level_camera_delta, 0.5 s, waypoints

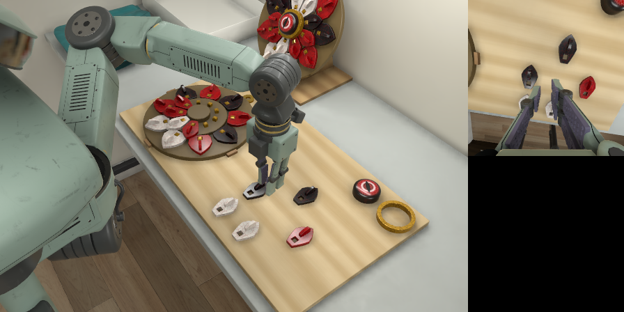R 60 694 629, 0 100 0, 71 0 -71, 19. Base. Camera 787, -1 71 71, 100 2 0

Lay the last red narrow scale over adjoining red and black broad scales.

R568520420500521499500 B500500500
